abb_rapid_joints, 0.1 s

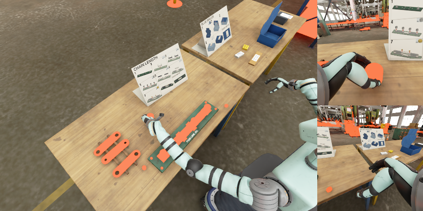R joints 16 62 26 130 92 -101 109, 468 -353 1051, 37 53 -76, 82 -57 0, 67, tips 12 -1 104, 18 79 105, 3 79 105. L joints 61 34 4 46 55 -61 53, 758 366 905, 36 -53 -77, -82 -57 0, 38, tips 12 -12 105, 18 -63 105, 3 -63 105. Torso joints 209. Base. Camera 193 657 1916, 49 -31 -81, -54 -84 0
T_ROB_R: MoveAbsJ [15.7,61.6,25.8,130.1,91.5,-101.3,109.2], vmax, fine, tool0;
T_ROB_R: g_MoveTo 67.1;
T_ROB_R: Set_thumb [12.4,-0.6,104.1];
T_ROB_R: Set_index [17.7,79.3,105.3];
T_ROB_R: Set_middle [3.5,79.1,105.2];
T_ROB_L: MoveAbsJ [60.6,34.1,3.8,46.2,55.0,-60.6,52.8], vmax, fine, tool0;
T_ROB_L: g_MoveTo 38.3;
T_ROB_L: Set_thumb [12.1,-12.1,104.6];
T_ROB_L: Set_index [18.0,-63.5,105.1];
T_ROB_L: Set_middle [2.7,-62.5,105.2];
Set_torso [209.2];
Set_base [0.0,0.0,0.0];

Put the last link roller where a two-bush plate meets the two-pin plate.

T_ROB_R: MoveAbsJ [15.7,61.6,25.9,130.1,91.5,-101.3,109.2], vmax, fine, tool0;
T_ROB_R: g_MoveTo 67.6;
T_ROB_R: Set_thumb [12.3,-0.5,104.1];
T_ROB_R: Set_index [17.7,79.4,105.3];
T_ROB_R: Set_middle [3.5,79.4,104.8];
T_ROB_L: MoveAbsJ [60.8,34.4,4.0,47.1,55.2,-61.7,53.6], vmax, fine, tool0;
T_ROB_L: g_MoveTo 23.9;
T_ROB_L: Set_thumb [16.4,-49.7,91.5];
T_ROB_L: Set_index [17.1,-38.7,97.1];
T_ROB_L: Set_middle [3.5,-46.8,100.1];
